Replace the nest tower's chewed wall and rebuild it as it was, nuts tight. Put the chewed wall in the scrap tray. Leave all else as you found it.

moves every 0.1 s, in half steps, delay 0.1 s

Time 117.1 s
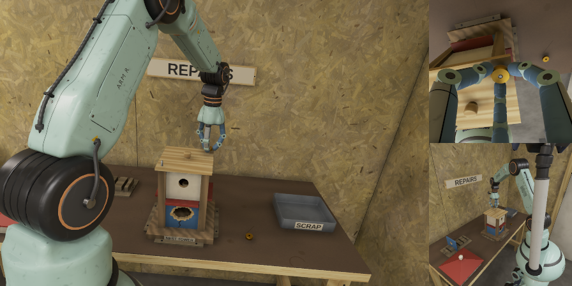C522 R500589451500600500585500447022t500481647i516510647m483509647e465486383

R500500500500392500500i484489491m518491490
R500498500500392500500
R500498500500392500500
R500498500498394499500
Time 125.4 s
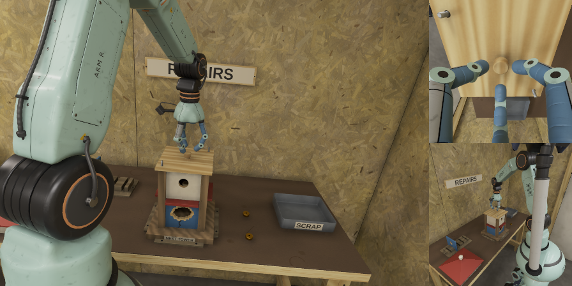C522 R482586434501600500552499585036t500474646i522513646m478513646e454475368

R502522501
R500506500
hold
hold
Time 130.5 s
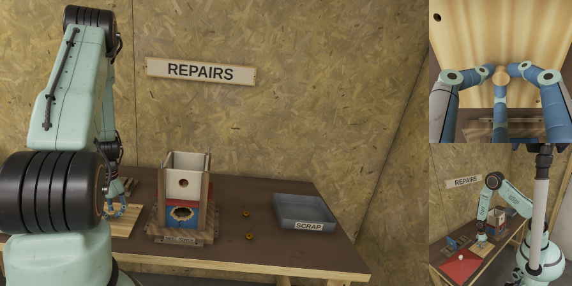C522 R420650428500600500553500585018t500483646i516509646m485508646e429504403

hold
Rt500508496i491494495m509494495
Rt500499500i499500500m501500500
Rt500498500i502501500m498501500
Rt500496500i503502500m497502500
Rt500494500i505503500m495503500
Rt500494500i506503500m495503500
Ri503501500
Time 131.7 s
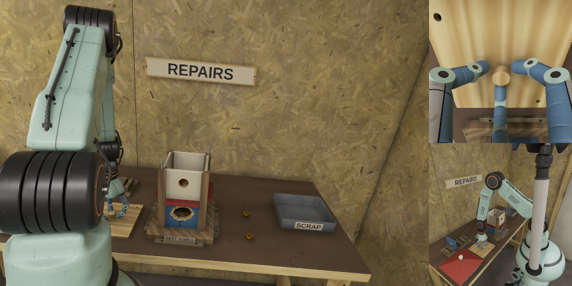C522 R420647428500600500553500585034t500475646i522513647m479512646e429502401

R503404499500494500500
R508386497500490500500
R513378497497486501500
R519376498497482501500
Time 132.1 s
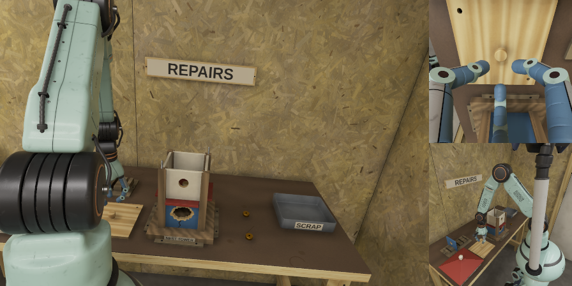C522 R421627427500600501548500588034t500475646i522513647m479512646e434485385

R527376496498482499500
R537382494498484499500
R548384493500484500500
R561392491500484500500
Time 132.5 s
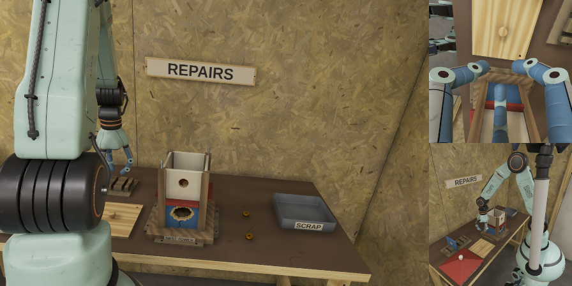C522 R428600426499600500536500593034t500475646i522513647m479512646e440473365

R574402491498484499500
R588416491499482497500
R603430488499482497500
R612450483498484499500
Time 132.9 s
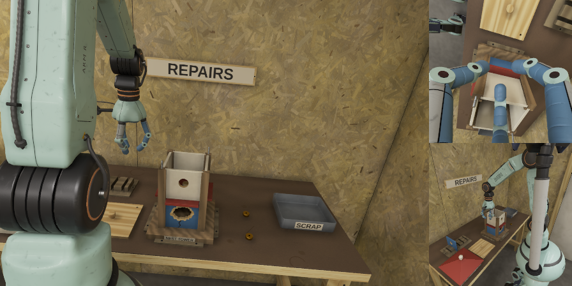C522 R448578424499600501522500598034t500475646i522513647m479512646e444468350

R620470485498484499500
R620498485499484497500
R613526486499484497500
R590554488499486497500
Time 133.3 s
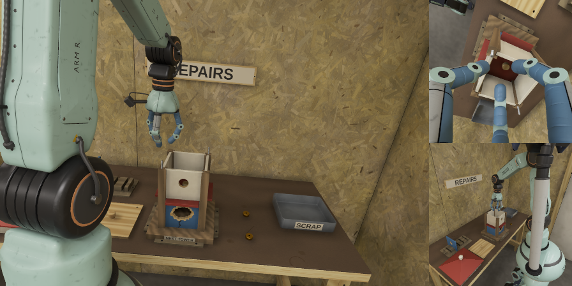C522 R470575421499600500511500599034t500475646i522513647m479512646e447468351

R562576494499488497500
R535580498499492497500
R514566498
R504550500
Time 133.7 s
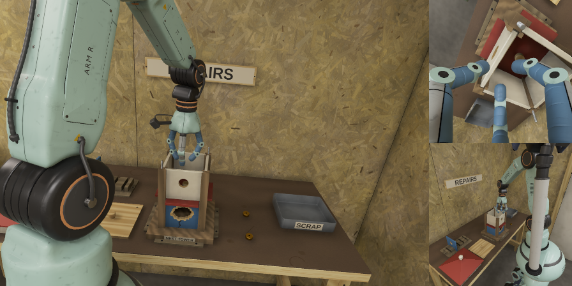C522 R482590419499600500503500600034t500475646i522513647m479512646e453472361

R500542500
R500530500
R500514500
hold
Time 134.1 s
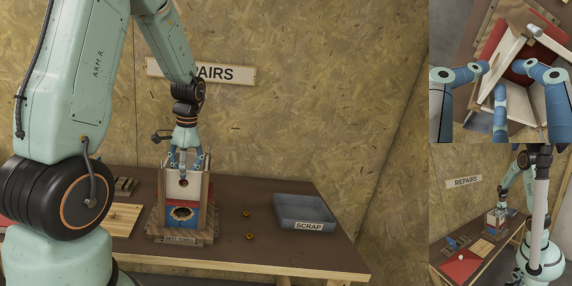C522 R482598419500600500503500600034t500475646i522513647m479512646e455474365

hold
hold
Rt500504501i495497500m503498501
hold
Rt500504500i495497499m504498500
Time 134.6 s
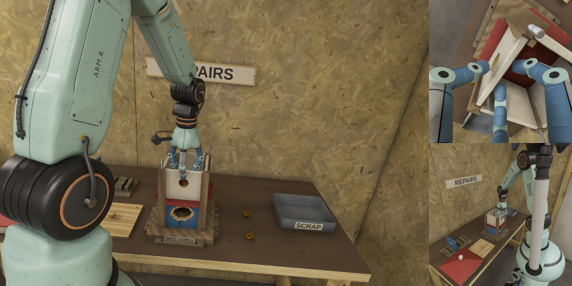C522 R482598419500600500504500600030t500477647i520512647m480511647e455474365

Rt500506500i495497500m505497500
Rt500506500i495497500m505497500
Rt500505500m505497500
Rt500506500i495497500m505497500
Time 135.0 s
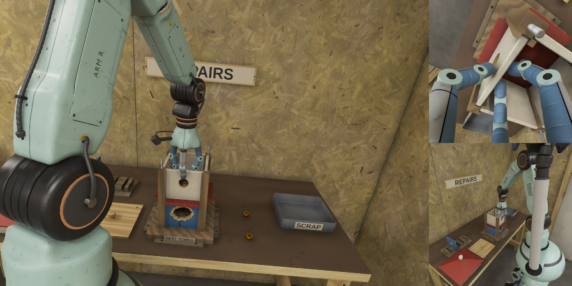C522 R482598419500600500504500600018t500483647i514508647m485508647e455474365

Rt500500499i495497500m505497500
Rt500500499i495497499m505497499
R502500501i500500499m506496499
Rm506497499
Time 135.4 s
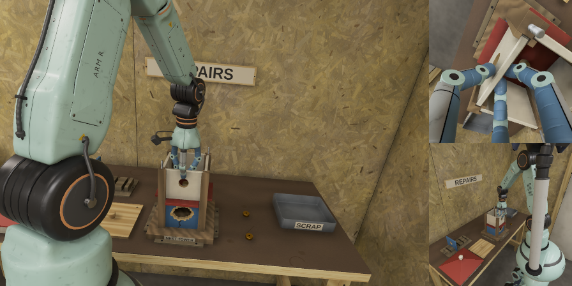C522 R482598419500600500504500600011t500483647i510506647m490506647e455474365

Ri499499499m501499499
Rt500508497i491494496m507495495
Rt500514493i483490490m513490489
Rt500518491i481489488m518488487
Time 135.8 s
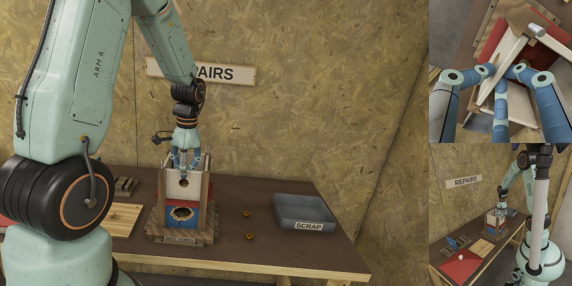C522 R482598419500600500504500600006t500484647i507505645m494505646e455474365

Ri485489489m516488488
R500488500
R500466500i484489489m515488489
R500442500i484489488
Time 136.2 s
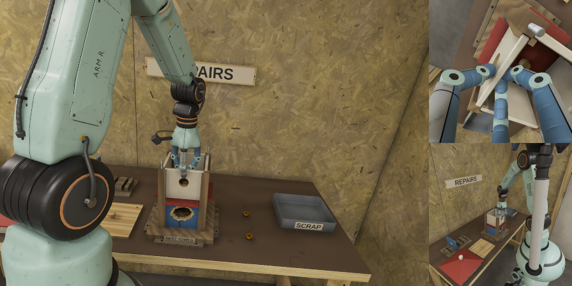C522 R482595419500600500503500600004t500485646i505504645m494504645e454473362

R500422500
R498414499
R500412500
R500414500
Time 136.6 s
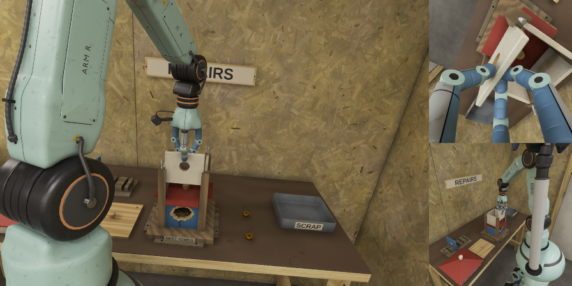C522 R482579419500600500503500600004t500485646i505504645m494504645e449469352

R500414500
R487428507500498500500
R466450518500492500500m514488489
R438474533498482499500
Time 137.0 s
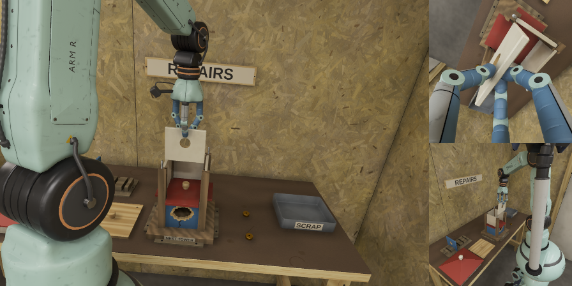C522 R478561421500600500501500600004t500485646i505504645m494504645e446467346

R412496549498468499500
R398514558500458500500
R393524560500454500500
R393530560500454500500
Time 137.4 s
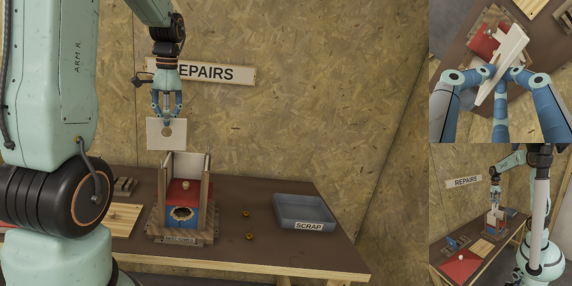C522 R460562431501600499477501597004t500485646i505504645m494504645e446469352

R393534560501454503500i484488488m513488490
R396536559501456503500
R396538559502456501500
R396540559500454500500
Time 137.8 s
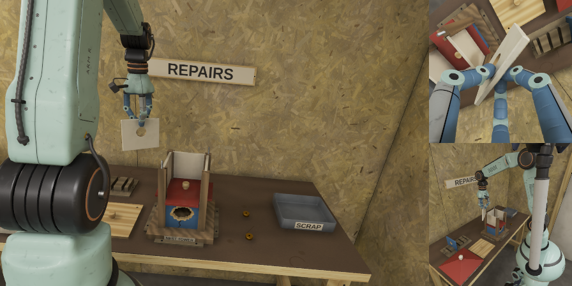C522 R437569444502600499445501584003t500485647i505504645m494504645e442473366

R396540557500454500500
R396542559499454502500
R396544559501454503500
R398544558502454501500
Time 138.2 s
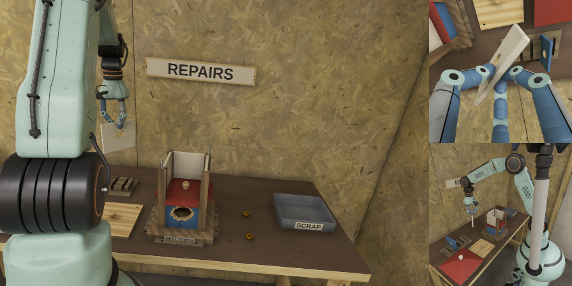C522 R411579458502600499417502556003t500485647i505504645m494504645e433482381

R399544556500456500500i485487487m512488490
R396546557500454500500
R399548556500454500500
R402548555499458502500
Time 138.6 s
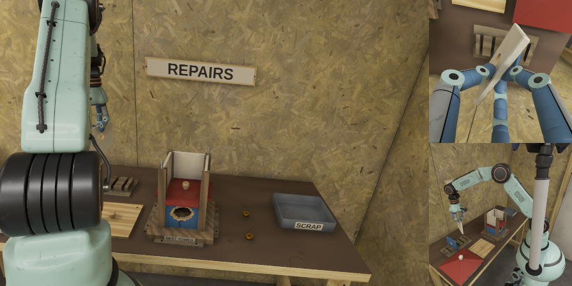C522 R391587468503600499404503529003t500484647i505504644m493504645e420498395

R407548554501462503500
R423548544502470501500
R447546529502484501500
R474546516m511488491
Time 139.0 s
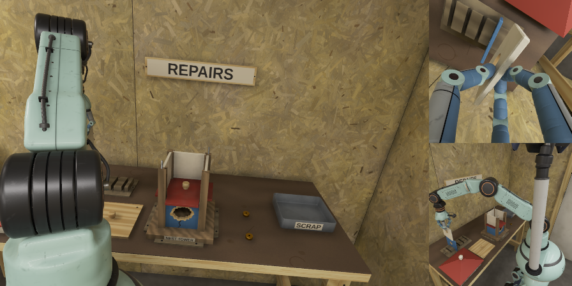C522 R372598478504600499400504504003t500484647i505504644m493504645e409516404

R492556507
R498564504
R502566501500500500500
R502560501
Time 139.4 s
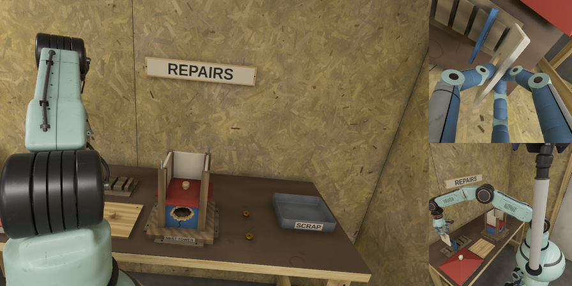C522 R370610480503600500400503503004t500484647i505504644m493503645e407522407

R500552500t500517491i485486487
R500536500
R500516500
hold
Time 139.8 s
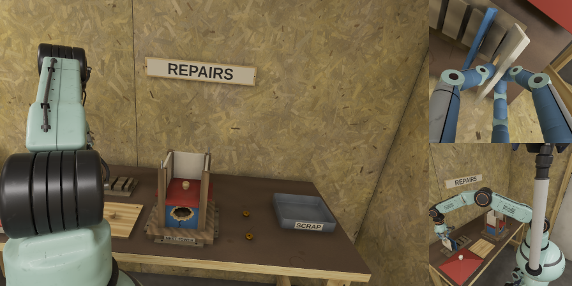C522 R370620480503600500400503503004t500484647i505504644m493503645e407526409

hold
R499506497501496498500i485486486m510488492
R496512495502492496500
R495516497
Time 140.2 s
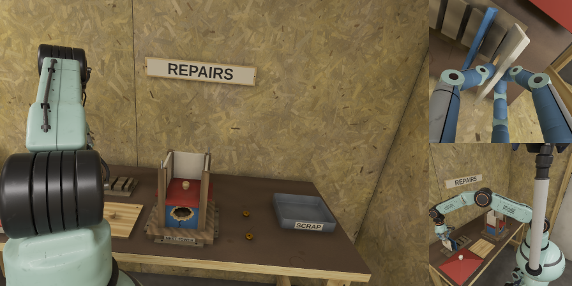C522 R370621480504600500400504501004t500484647i505504644m493503645e406526408

R498518499501496498500
R500518500500498500500
R500516500
R500518500
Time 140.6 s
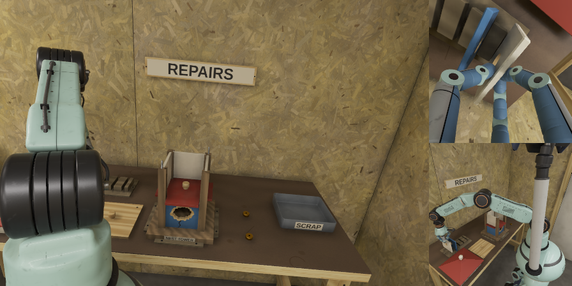C522 R370625479505600501400505499004t500484647i504504644m493503645e406528409

R500522500
R500522500
R500518500
Rt500518490i486485487m510489493
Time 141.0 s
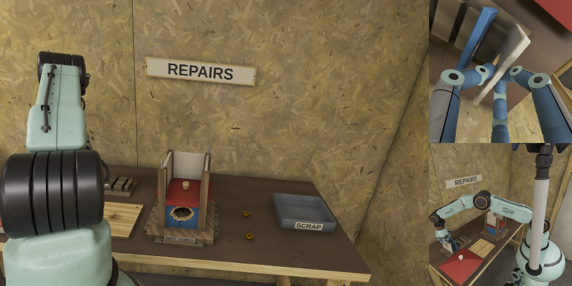C522 R370630479505600501400505499004t500484647i504504644m493503645e405531410

R500502500
hold
hold
Rt500509496i493492494m505494497
Rt500501500i499500500m501500500
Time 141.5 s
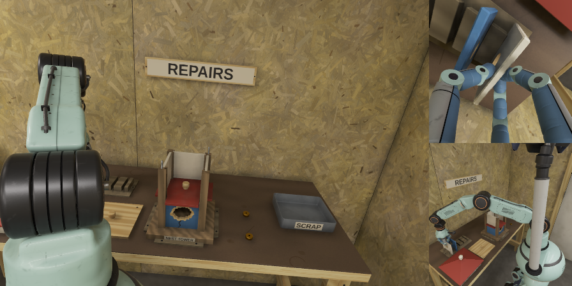C522 R370630479505600501400505499004t500484647i505504644m493503646e405531410

Rt500498500i502501500m498501500
Rt500496500i503502500m496502500
Rt500490499i512506500m488507499
Rt500489499i514507501m488508500
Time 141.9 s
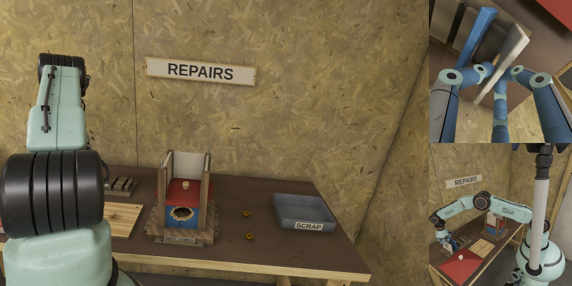C522 R370630479505600501400505499011t500480647i507505645m490505646e405531410

Rt500496500i512506502
Rt500501500m495503501
R500488500t500503500
R500466500
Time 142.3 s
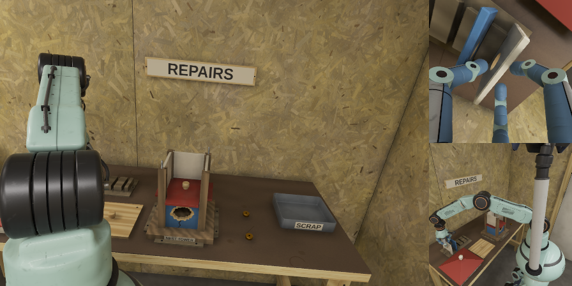C522 R370630479505600501400505499033t500474647i520512646m479512646e405530410

R505436498500506500500i501500500
R516410495500516500500m499501500
R536396491502528501500
R559398485502538501500
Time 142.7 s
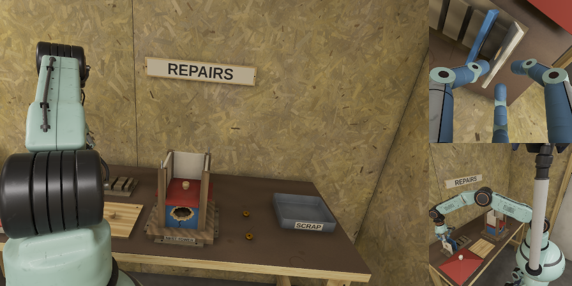C522 R372614479504600501400504507033t500475647i521512646m479512647e409518406

R582414481499544502500
R598430476499546502500
R608444474502546501500
R611454472500546500500
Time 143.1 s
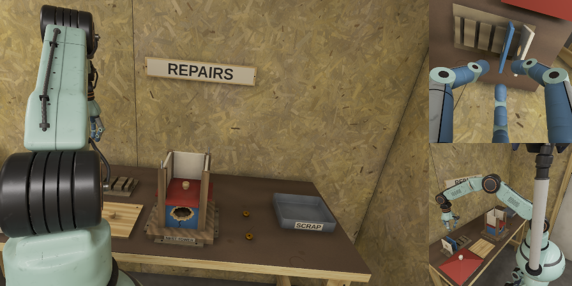C522 R391596474503600501408502540034t500475647i521512646m478513647e422499398

R616462472500546500500
R618470471500546500500
R620476472500546500500
R618480471499546502500
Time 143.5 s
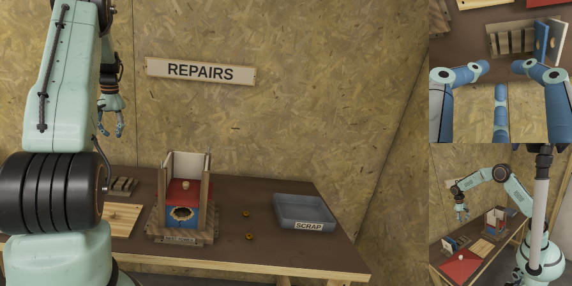C522 R417588468502600501428501569034t500475647i521512646m478513647e435488389

R618484471499546502500
R620488472500546500500
R619492469500546500500
R621494470500546500500
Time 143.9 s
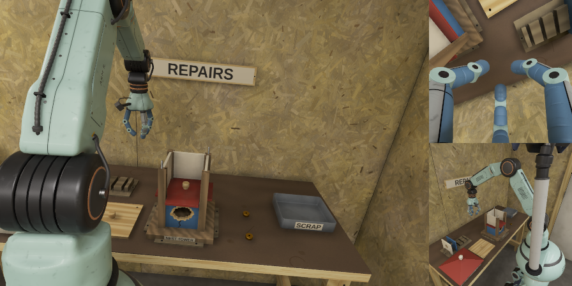C522 R443585462501600501457500590034t500475647i521512646m478513647e445483383

R621498470500546500500
R621504470500546500500
R613512473498540499500
R600520475498532499500
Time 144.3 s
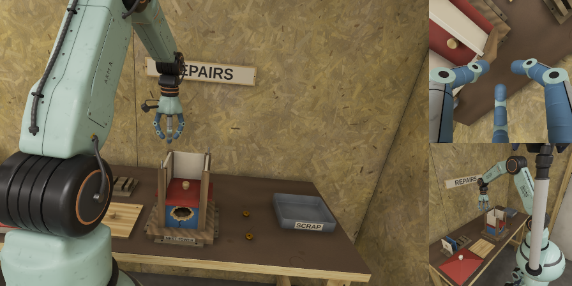C522 R470585455500600501490499600034t500475647i521512646m478513647e454482380

R574530484500520500500
R536540491
R510542498
R500540500499500497500
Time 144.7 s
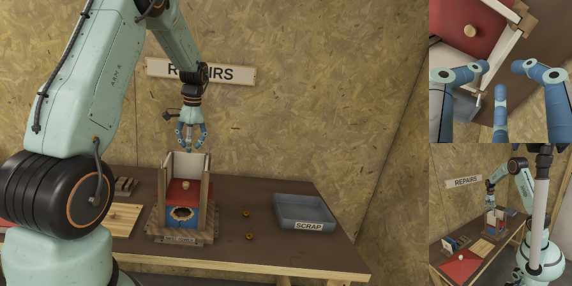C522 R483593452500600500503500600034t500475647i521512646m478513647e459484383

R500530500
hold
hold
hold
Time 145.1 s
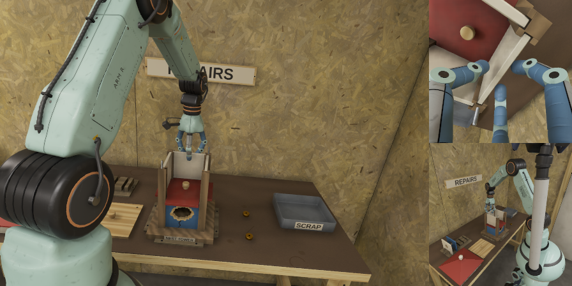C522 R483598452501600500503500600034t500475647i521512646m478513647e459486384

R497500501
Rt500505500i496498500m504497500
R500500500
Rt500505500i496498500m504497500
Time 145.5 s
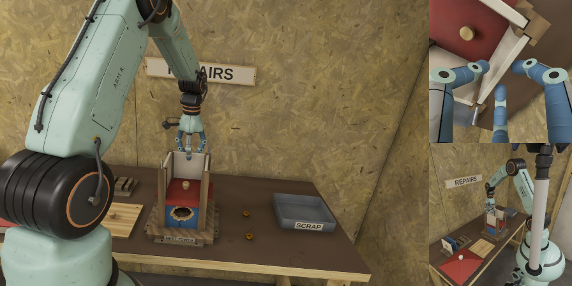C522 R483598452501600500503500600028t500478647i519511646m481511647e459486384

Rt500505500i496498500m505498500
Rt500505500i496498500m505498500
Rt500505500i496498500m505498500
Rt500505500i496497500m505497500
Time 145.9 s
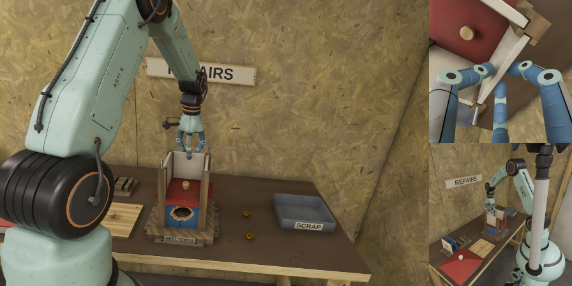C522 R483598452501600500503500600018t500484647i515509647m485509647e459486384

Rt500501500i496497500m505497500
Ri496497500m505497500
Rt500499499i495497499m500499499
Ri495497499
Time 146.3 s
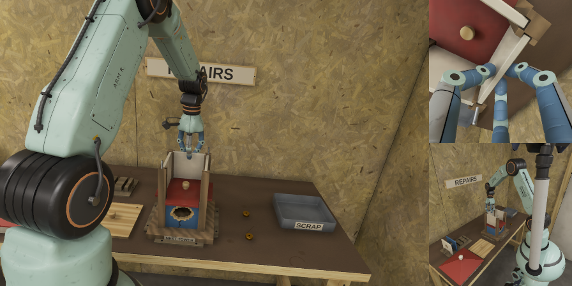C522 R483598452501600500503500600011t500484647i511506647m490507647e459485384

Ri495497499
Ri496497500
Ri496496500
Rt500503498i496497497m504498498
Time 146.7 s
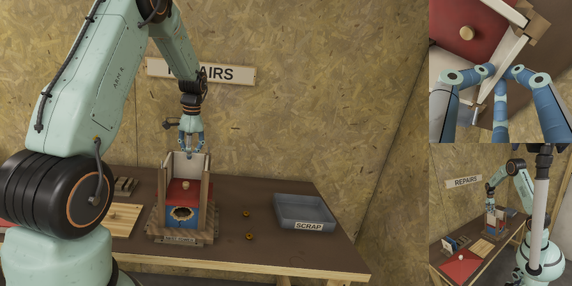C522 R483598452501600500503500600010t500483647i507506647m488507646e459486384

Rt500510496i489492492m511494494
Rt500515493i483488486m518490489
Rt500516492i483488486m516490489
R500496500m516490489
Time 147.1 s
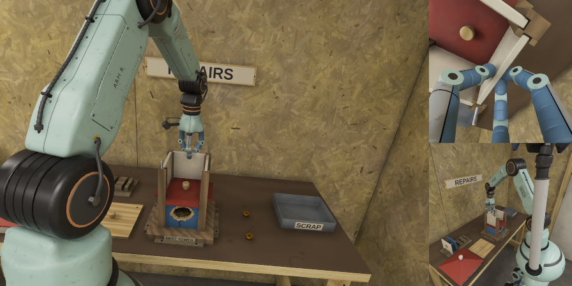C522 R483598452501600500503500600004t500485646i504505645m493505644e459486384

R500478500i484488487
R500454500
R500432500
R500416500
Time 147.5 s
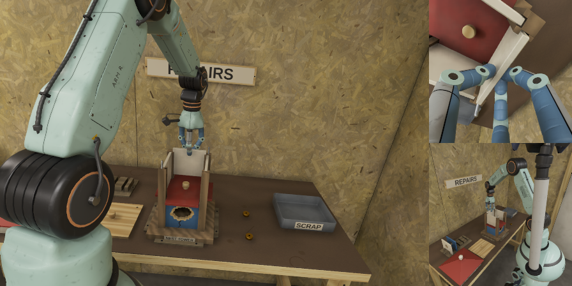C522 R483591452501600500503500600004t500485646i504505645m493505644e458483381

R500412500
R500414500
R500416500
R497428501
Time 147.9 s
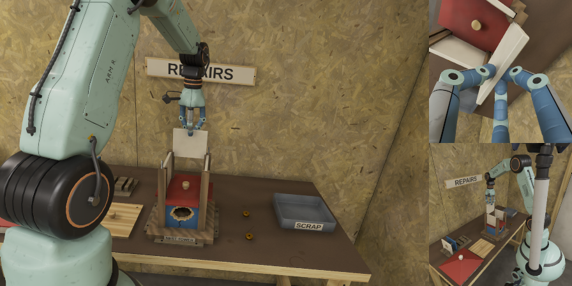C522 R483569452501600500503500600004t500485646i504504645m493505644e456478374

R479452505500496500500
R455478513500490500500
R422496525500474500500
R398510533500458500500
